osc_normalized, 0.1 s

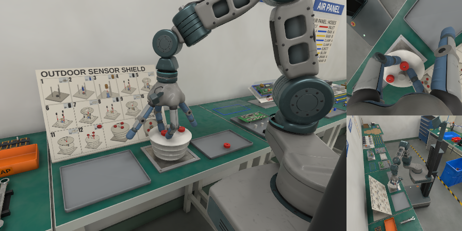R 404 205 111, -1 0 -100, 99 13 -1, 29, tips 0 -24 157, 114 0 147, 0 24 157, -109 0 150. Base. Camera -136 396 411, 85 -34 -40, -35 -94 5

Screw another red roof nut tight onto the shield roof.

[-0.006, -0.003, -0.001, 0.003, 0.005, 0.275, 0.61, 0.000, 0.000, 0.000, 0.014, 0.000, -0.010, 0.000, 0.000, 0.000, -0.034, 0.000, -0.019, 0.000, 0.000, 0.000]
